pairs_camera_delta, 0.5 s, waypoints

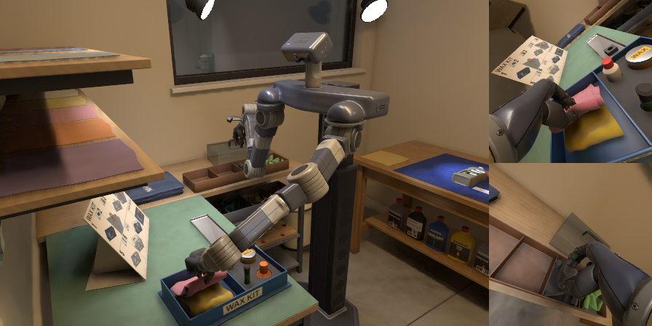R -29 -104 1900, 3 94 35, -43 -30 85, 36, tips 15 21 124, 24 72 126, 6 72 125, -10 41 66, -21 39 60. L -120 344 1035, -9 86 50, 57 46 -69, 2, tips 15 -36 125, 22 -54 126, 5 -52 126, -10 -43 56, -22 -42 51. Base. Camera 1576, -3 -94 -35

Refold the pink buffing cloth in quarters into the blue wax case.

R: position x=+0 y=+0 z=+0 thumb thumb_x=+0 thumb_y=+0 thumb_z=+0 ring ring_x=+0 ring_y=+0 ring_z=-1 little little_x=+0 little_y=+0 little_z=+0 | L: position x=+20 y=+30 z=-18 rotation rx=-1.4 ry=+0.4 rz=-0.9 grip=-2 thumb thumb_x=+3 thumb_y=-28 thumb_z=-11 index index_x=-3 index_y=+17 index_z=-7 middle middle_x=+1 middle_y=+13 middle_z=-7 ring ring_x=+0 ring_y=+0 ring_z=+0 little little_x=+0 little_y=+0 little_z=+0 | base forward=+0 left=+0 turn_left=+0.0
